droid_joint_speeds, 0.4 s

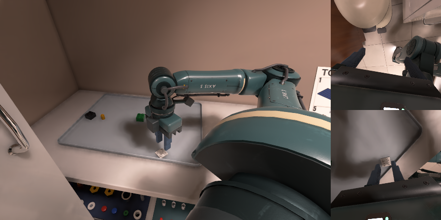R joints 66 84 -63 134 -90 94 150, 308 -320 839, -1 0 -100, -98 18 1, 31. L joints -46 14 -2 125 1 -80 -161, 133 283 528, 0 13 -99, 13 -98 -13, 110. Torso joints 264. Base. Head -50 36. Camera 86 -67 1208, 52 -62 -58, -77 -64 0

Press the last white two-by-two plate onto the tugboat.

[-0.16, 0.00, -0.11, -0.01, -0.20, -0.18, -0.01, 0.72, 0.00, 0.00, 0.00, 0.00, 0.00, 0.00, 0.00, 0.00, 0.000, 0.000, 0.000, 0.000, 0.00, 0.00]
